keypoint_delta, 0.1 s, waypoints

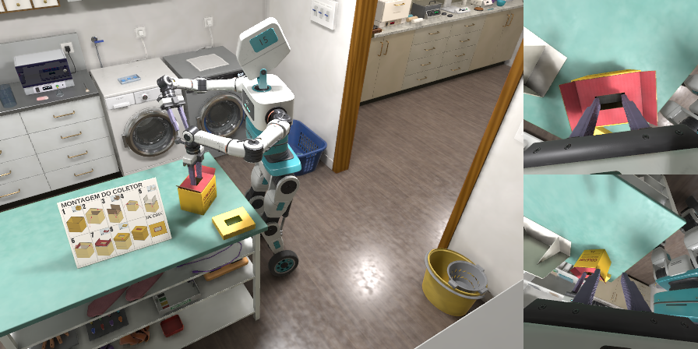R -417 1088 1810, 36 73 -58, 70 20 69, 50. L -310 1198 1511, -1 100 0, 34 0 94, 51. Base. Camera 1348, 0 61 79, 100 -1 0

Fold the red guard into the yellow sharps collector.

R499502499502498500502497500 L499525498504500509499501494 B500500500
